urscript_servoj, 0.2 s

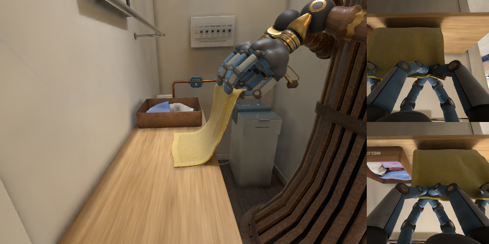R joints -10 -36 -28 140 -40 -64 -14, 405 -59 1081, 74 0 -68, 48 71 52, 9, tips 0 -17 178, 15 -2 176, -1 12 175, -11 1 174. L joints -44 -33 -6 142 -38 -75 1, 405 84 1080, 74 0 -67, -48 71 -52, 8, tips 0 16 176, 14 3 175, 0 -12 174, -11 -1 173. Torso joints 597. Base. Camera 534 632 1202, 3 -93 -36, -100 -2 -3
servoj([-0.1818, -0.6362, -0.4839, 2.4476, -0.6928, -1.1236, -0.2503]) # right
rq_move(243) # right
set_thumb([0.000, -0.017, 0.178]) # right
set_index([0.015, -0.002, 0.176]) # right
set_middle([-0.001, 0.012, 0.175]) # right
set_ring([-0.011, 0.001, 0.174]) # right
servoj([-0.7664, -0.5811, -0.0987, 2.4754, -0.6574, -1.3099, 0.0254]) # left
rq_move(245) # left
set_thumb([0.000, 0.016, 0.176]) # left
set_index([0.014, 0.003, 0.175]) # left
set_middle([0.000, -0.012, 0.174]) # left
set_ring([-0.011, -0.001, 0.173]) # left
set_torso([0.597])
set_base([0.000, 0.000, 0.0000])

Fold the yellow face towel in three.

servoj([-0.1850, -0.6533, -0.4993, 2.4539, -0.7124, -1.1289, -0.2411]) # right
rq_move(255) # right
set_thumb([0.000, -0.006, 0.172]) # right
set_index([0.003, 0.000, 0.169]) # right
set_middle([0.000, 0.003, 0.170]) # right
set_ring([-0.002, 0.000, 0.169]) # right
servoj([-0.7678, -0.6035, -0.1142, 2.4838, -0.6733, -1.3084, 0.0397]) # left
rq_move(255) # left
set_thumb([0.000, 0.009, 0.172]) # left
set_index([0.005, 0.000, 0.169]) # left
set_middle([0.000, -0.005, 0.170]) # left
set_ring([-0.005, 0.000, 0.169]) # left
set_base([0.000, 0.000, 0.0002])
